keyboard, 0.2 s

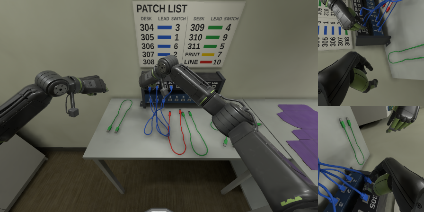R -53 364 552, 8 81 58, -100 8 2, 3, tips 16 33 124, 16 57 125, 6 45 63, -10 43 55, -22 42 50. L -297 344 486, -32 71 63, -89 1 -46, 15, tips 15 -26 124, 15 -68 125, 7 -43 74, -10 -40 66, -22 -39 59. Base. Head 0 42. Camera 1350, 0 67 75, 100 0 0

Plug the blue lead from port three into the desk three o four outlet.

R> a2 w5 k3 q1 l3 x3 thumb 0 -2 1 index 0 1 0 little 0 0 1 L> a1 x1
